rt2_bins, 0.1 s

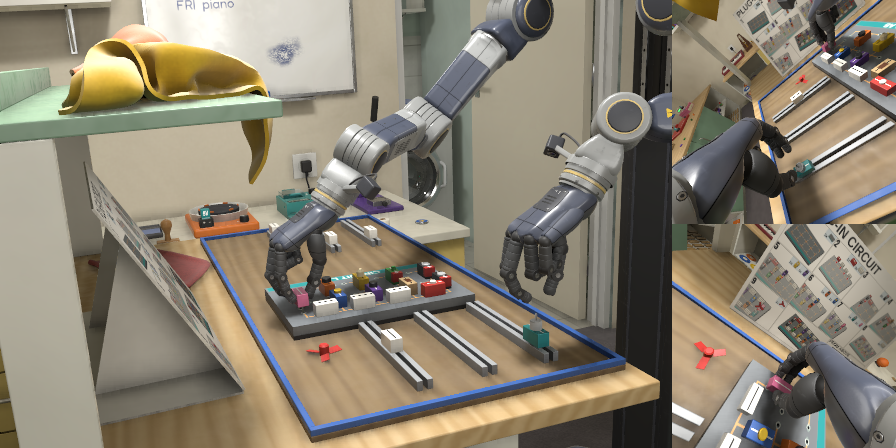R 631 42 61, 3 1 -100, 100 0 3, 13, tips 15 33 124, 24 61 125, 6 61 125, -10 43 56, -22 42 50. L 372 284 100, -1 0 -100, -100 1 1, 25, tips 15 -27 124, 23 -67 125, 6 -67 125, -10 -40 66, -21 -39 60. Base. Camera 882 1039 424, -29 -92 -24, -95 32 -6

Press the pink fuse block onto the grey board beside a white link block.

0 128 128 129 128 128 128 253 128 128 128 128 128 128 128 128 128 128 128 128 128 128 128 128 128 128 128 128 128 188 128 128 128 128 128 128 128 128 128 128 128 128 128 128 128 128 128 128
